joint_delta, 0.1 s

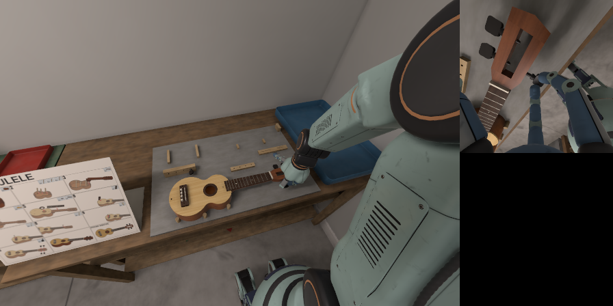R joints 20 8 135 11 24 150, 316 -112 81, 10 -1 -100, -99 -1 -10, 82, tips 0 -119 121, 13 5 148, -14 5 148. Torso joints 263. Base. Camera 48 190 667, 62 -16 -77, -26 -97 0

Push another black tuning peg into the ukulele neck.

R494509485495505511485t500500500i491498496m509498497
